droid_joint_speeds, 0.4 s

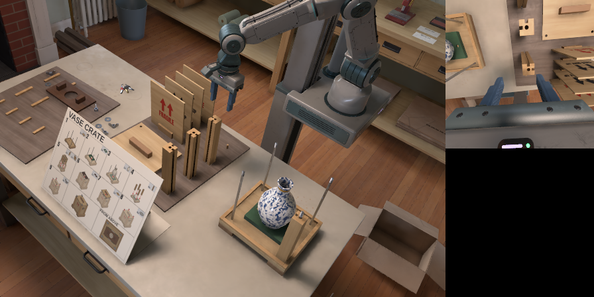R joints 94 32 -35 94 21 60 -43, -193 -467 315, 0 -1 -100, -100 3 0, 60. Torso joints 607. Base. Camera 381 -1308 1095, -39 61 -70, 76 63 13

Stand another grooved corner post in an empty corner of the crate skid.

[0.07, 0.02, -0.01, -0.03, 0.00, 0.02, -0.07, 0.46, 0.000, 0.000, 0.000, 0.000]
